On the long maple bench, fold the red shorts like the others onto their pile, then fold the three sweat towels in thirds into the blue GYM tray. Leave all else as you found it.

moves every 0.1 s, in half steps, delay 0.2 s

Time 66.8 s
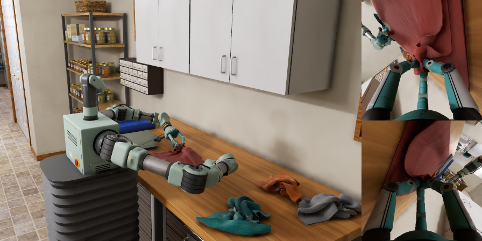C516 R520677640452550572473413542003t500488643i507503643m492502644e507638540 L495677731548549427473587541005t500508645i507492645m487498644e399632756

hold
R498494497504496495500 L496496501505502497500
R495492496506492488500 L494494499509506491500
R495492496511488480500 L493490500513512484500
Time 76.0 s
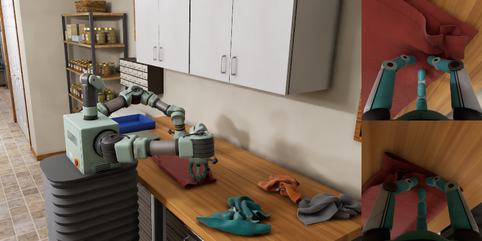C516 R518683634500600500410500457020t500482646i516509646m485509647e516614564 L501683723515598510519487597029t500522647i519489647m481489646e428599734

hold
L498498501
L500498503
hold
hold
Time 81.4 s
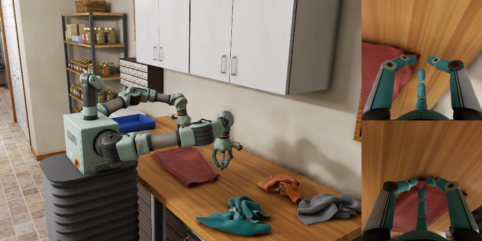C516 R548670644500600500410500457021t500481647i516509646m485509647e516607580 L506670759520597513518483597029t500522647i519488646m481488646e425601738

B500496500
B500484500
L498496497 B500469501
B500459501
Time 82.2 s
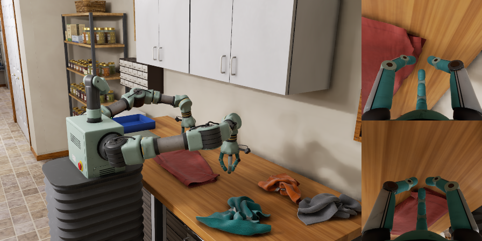C516 R557670630500600500410500457021t500481647i516509646m485509647e525607566 L515670746520597513518483597029t500522647i519488646m481488646e433601724

hold
hold
hold
hold
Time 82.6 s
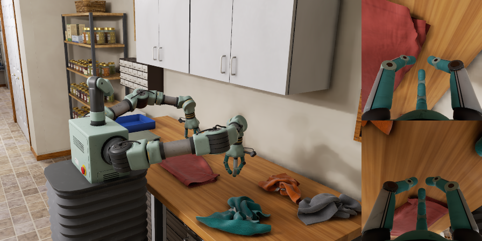C516 R559670626500600500410500457021t500481647i516509646m485509647e528607563 L517670742520597513518483597029t500522647i519488646m481488646e435602720

hold
hold
hold
hold
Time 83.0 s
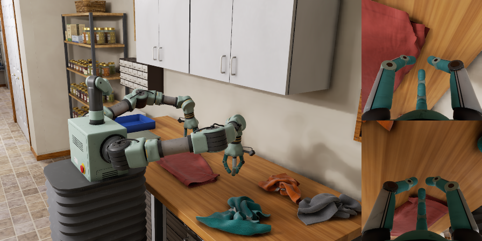C516 R560670626500600500410500457021t500481647i516509646m485509647e528607562 L517670742520597513518483597029t500522647i519488646m481488646e436601720

hold
hold
R499492491t500497500i502502500m497502500 L498492480500496500500t500504500i503499500m496499500
R497488482t500489500i510506500m490506500 L499486460498492501500t500512500i511494500m489494500
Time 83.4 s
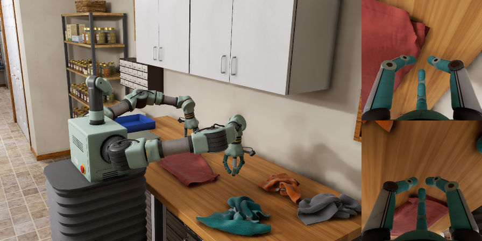C516 R559670626500600500410500457021t500481647i516509646m485509647e528607562 L517670742520597513518483597029t500522647i519488646m481488646e436601720

R496480473500498500500t500481500i517510500m483510500 L498478433498488504500t500520500i518490500m482490500
R494476467t500477499i521512500m479512500 L496478417496484505500t500519500i517490500m483490500
R494470463 L498476409496480505500t500512500
R493470461500498500500 L499480408496480505500m495497500
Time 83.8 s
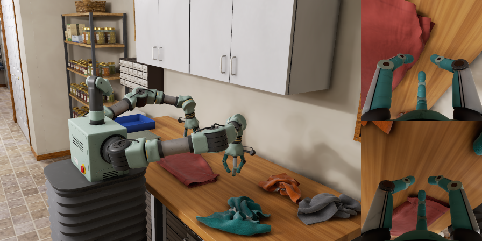C516 R559668624500600500410500456038t500472647i523513647m477513647e528606560 L517668736518597513514484598048t500533647i528484646m472484646e436599719

R493472461t500497500 L502482408496480505500i502499500
R491472462500498500500 L502486408496480505500
R490472461 L500488410495480503500
R488470462500498500500 L499490411495480503500
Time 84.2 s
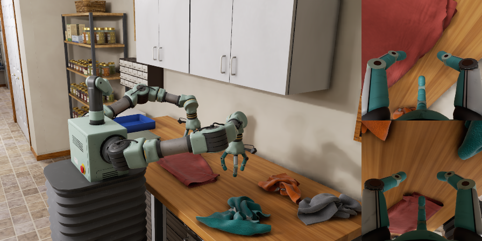C516 R559663617500600500411500455073t500455646i538522647m462522647e527603553 L518665719513598513502487599073t500545647i539477646m461478646e439593713

R487470460 L500492412496482505500
R486470463500498500500 L502492411496482505500
R485472461 L503492413496480505500
R485472461499498498500 L503494413495480503500
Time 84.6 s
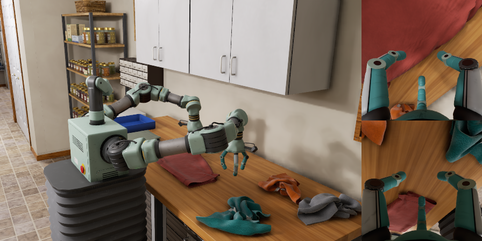C516 R557658609500600500411500454074t500455646i539522646m461522647e525601546 L518663702509599512489489599073t500545647i539477646m461478646e444590706

R484470460 L504496414495480503500
R484470460500498500500 L504498414495480503500
R484470460500496500500 L504498414496482505500
R483470458 L504500414496482505500
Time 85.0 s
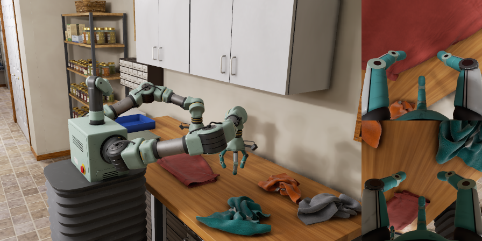C516 R555654602501600500412501453074t500455646i539522646m461522647e523598539 L520662685505599510477491597073t500545647i539477646m461478646e450589698

R483470458500496500500 L504504414498482504500
R480472458498496501500 L505510416498484501500
R477472457498494501500 L505518416498484501500
R475470457500494500500 L505524416500484503500
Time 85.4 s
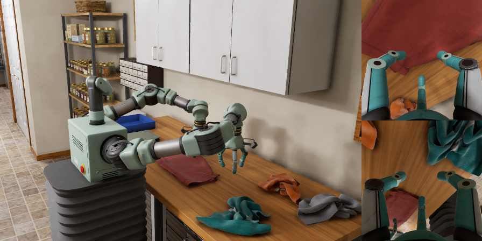C516 R553648594501600501413501451074t500455646i539522646m461522647e520597531 L521663669501600509465492593073t500545647i539477646m461478646e455589688

R476470456500494500500 L505532416500484503500
R475470454 L506536418500484503500
R472470453498496501500 L506540418498484501500
R472470456500494500500 L507540422498484501500
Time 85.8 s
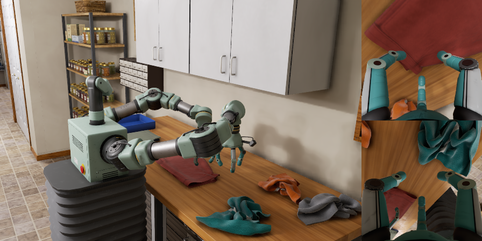C516 R549644585500600501414501448074t500455646i539522646m461522647e516595523 L523668652498600509456491589073t500545647i539477646m461478646e461593677

R475474464 L503534434498488501500
R481480472500496500500 L501526453498490501500
R487488485 L499514474500494500500
hold
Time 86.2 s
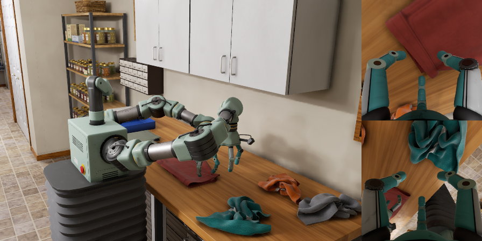C516 R545639577500600501416501446074t500455646i539522646m461522647e512595516 L525675637496600507447491584073t500545647i539477646m461478646e466600665

hold
hold
hold
hold
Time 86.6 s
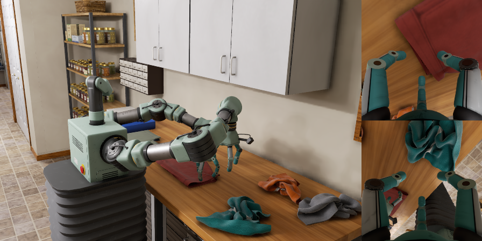C516 R544638575500600501417500445074t500455646i539522646m461522647e511595515 L526678634495600507445491583073t500545647i539477646m461478646e467603662

hold
L495496503
hold
hold
L496498501
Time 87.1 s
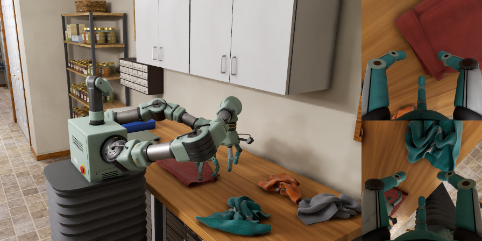C516 R544638575500600500417500445074t500455646i539522646m461522647e511595515 L526677634495600507445491583073t500545647i539477646m461478646e467603662

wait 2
L494502502
L493506505
L492508506
L492508506
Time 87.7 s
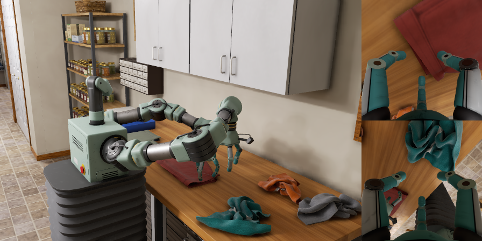C516 R544638575500600500417500445074t500455646i539522646m461522647e511595515 L526678634495600507445491583073t500545647i539477646m461478646e467603662

L492510506
L493510505
L493510505
L493510505
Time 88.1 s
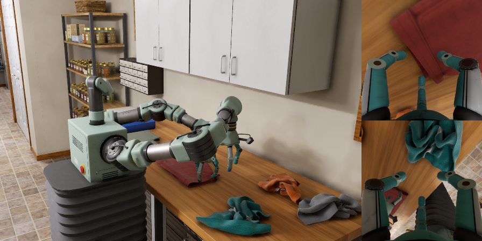C516 R544638575500600500417500445074t500455646i539522646m461522647e511595515 L525680635495600507445491583073t500545647i539477646m461478646e467603664

L493512505
L494512502
L496510501
L496510501
